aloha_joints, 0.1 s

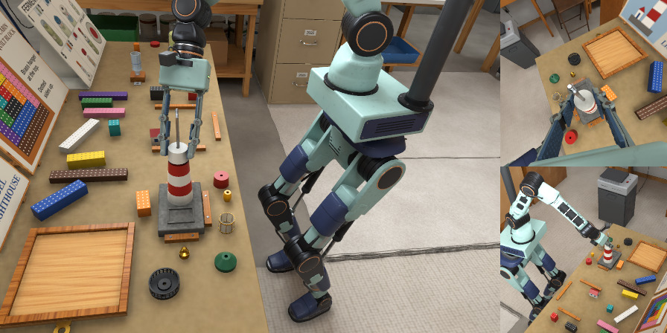R joints 20 29 23 115 43 31 77, 532 134 170, 23 51 -83, 91 -41 1, 42. Torso joints 378. Camera 643 755 644, -32 -70 -64, -94 34 9
[0.351, 0.506, 0.399, 2.007, 0.743, 0.532, 1.348, 0.31, 0.378]

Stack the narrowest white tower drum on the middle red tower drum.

[0.350, 0.519, 0.400, 2.009, 0.748, 0.516, 1.336, 0.23, 0.378]
